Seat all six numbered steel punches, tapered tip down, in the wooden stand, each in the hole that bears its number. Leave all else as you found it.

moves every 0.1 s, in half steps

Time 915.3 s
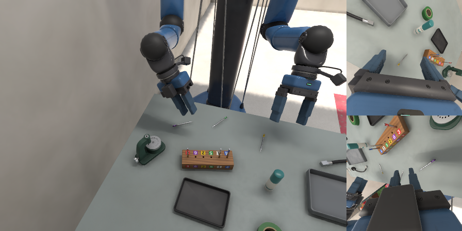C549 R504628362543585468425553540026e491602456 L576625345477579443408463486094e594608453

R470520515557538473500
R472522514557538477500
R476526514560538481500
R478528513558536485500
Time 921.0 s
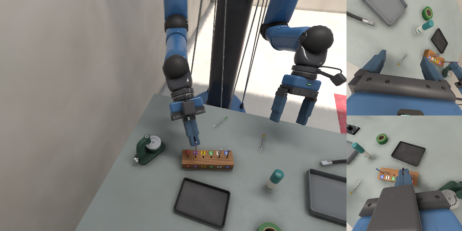C549 R507628331520560423403500475003e496602456 L576625345477579443408463486094e594608453

R500504500
R500508500
R500512500
R500514500
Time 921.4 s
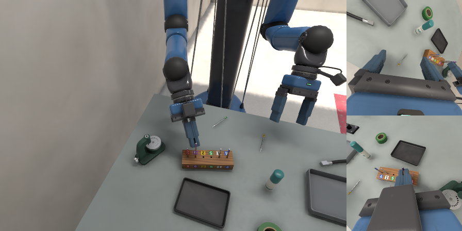C549 R507630331520560423403500475003e496602456 L576625345477579443408463486094e594608453

R500514500
R500516502
R500520502
R500522500
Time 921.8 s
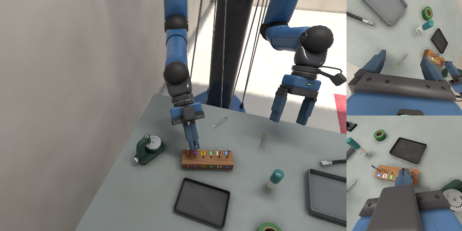C549 R507634331520560423403500475003e496602456 L576625345477579443408463486094e594608453

R500518500
R500514500
R500508500
hold
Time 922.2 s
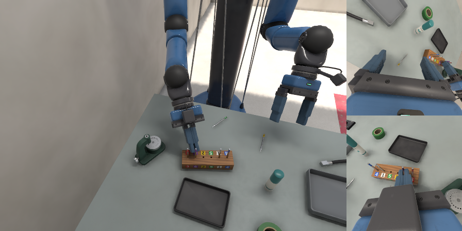C549 R507637331520560423403500475003e496602456 L576625345477579443408463486094e594608453

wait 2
R500500502500500500510
hold
R500500500
hold
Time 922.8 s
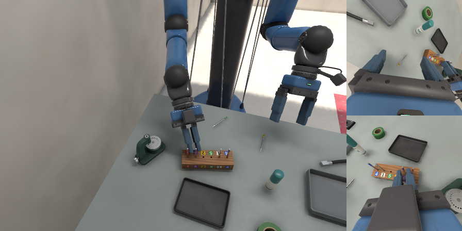C549 R507637331520560423403500475013e496602456 L576625345477579443408463486094e594608453

hold
hold
hold
hold
R497488509
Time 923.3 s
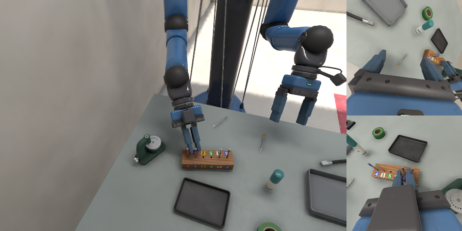C549 R507637331520560423403500475013e496602456 L576625345477579443408463486094e594608453

R495478519
R491468534502500502500
R489460546504500501527
R486460559506500501500
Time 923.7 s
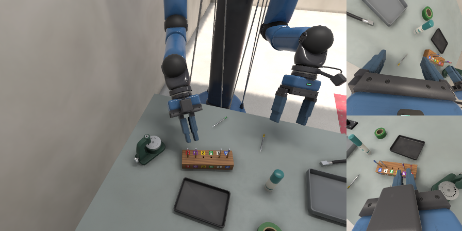C549 R505630338520562424403500475013e495604462 L576625345477579443408463486094e594608452

R483464565509500503500
R483472565510500502500
R485480563510500502500
R487488550509500503500
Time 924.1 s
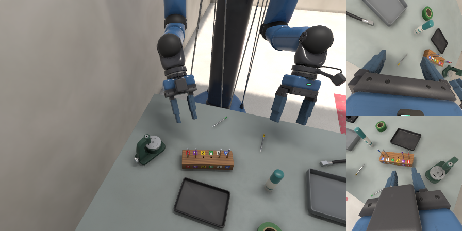C549 R501624352518567428403500475040e495607471 L576625345477579443408463486094e594608453

R489494536506500501500
R493496521506500501500
R498498512
hold
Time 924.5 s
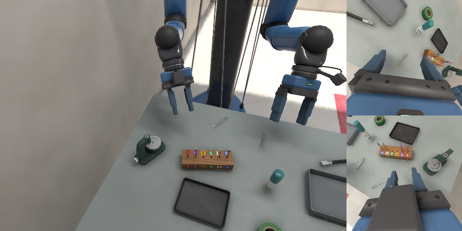C549 R499623358518570431403500475040e495607474 L576625345477579443408463486094e594608453

hold
hold
R487500510502500502500 L496500501503488508460
R471500523503502504500 L492500501507476517460
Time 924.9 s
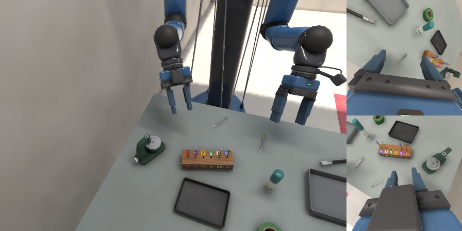C549 R498623359517571432403499475040e495607474 L576625345477579443410461482094e594608453

R455500535503504506500 L490502503512462528460
R442500547503506508500 L488504504518448538500
R431502555505508507500 L486508504520442541460
R426504558505508509500 L486510504521438543460
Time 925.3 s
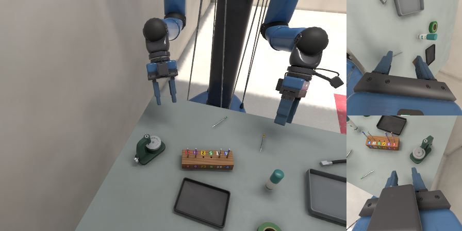C549 R484623370509574433402494480040e494608481 L573626346476580444441443443055e595608453

R424502558505508509500 L486512504523434545465
R426502558507508509500 L486514504523434547500
R431504553508508511500 L486514504523434545500
R438504548506508511500 L486516504523434545500
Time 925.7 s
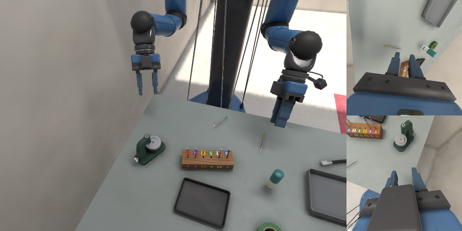C549 R468624382500577436402488485040e495609488 L570629347476581446500444417026e595608453

R451502538505508509500 L486516504523432545500
R464500528505506507500 L486520504523432545500
R478500515503504506500 L488522502523432543500
R491502507503504504500 L488526502523434543500
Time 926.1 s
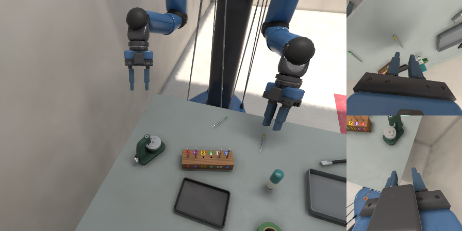C549 R461624388494579439402483489040e496609490 L567634347476582448558469425026e595608453

L490528499520438541500
R500500500 L492530499519444536500
L494528499514456526500
L496526499511470519500
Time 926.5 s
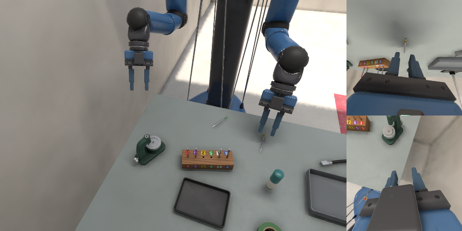C549 R461624388493579439402483489040e496609490 L565640347476583449586493449026e596608454

L498520498506482513500
L500512498503492506500
R500498500 L500506500500498502500
hold
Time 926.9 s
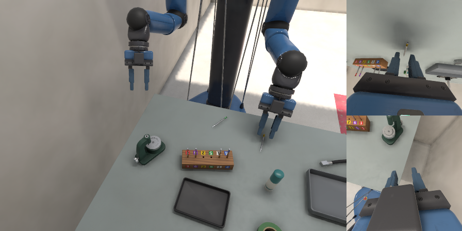C549 R460624388493579439402483489040e496609490 L565643347475583449590500457026e596608454

L500500500500500500500
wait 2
L502518502500498500500
R500500500 L504534501502498500500
L502528502
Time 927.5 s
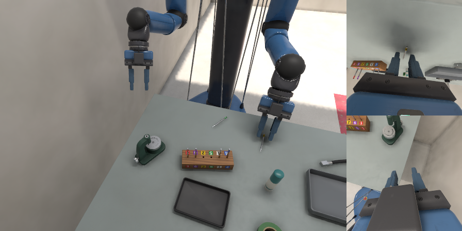C549 R460624388493579439402483489040e496609490 L565647347476583450590500457026e596608454

L502514502
L500506502
hold
hold
